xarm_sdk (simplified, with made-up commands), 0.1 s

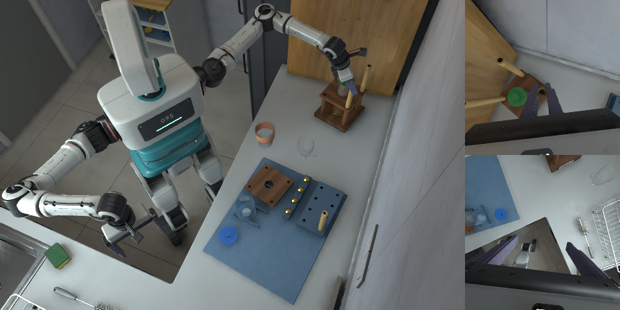R 429 -272 1095, 0 0 -100, 0 -100 0, 128. L 318 728 1016, 21 36 -91, 86 -51 0, 19. Base. Camera 981 -167 2198, -49 23 -84, 55 83 -10
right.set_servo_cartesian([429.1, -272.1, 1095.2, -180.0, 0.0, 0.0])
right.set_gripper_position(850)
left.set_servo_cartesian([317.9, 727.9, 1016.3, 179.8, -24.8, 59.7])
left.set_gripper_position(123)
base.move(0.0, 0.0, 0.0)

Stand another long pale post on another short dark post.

right.set_servo_cartesian([429.1, -272.0, 1095.2, -180.0, 0.0, 0.0])
left.set_servo_cartesian([317.9, 727.6, 1015.4, 179.8, -24.6, 59.7])
left.set_gripper_position(236)
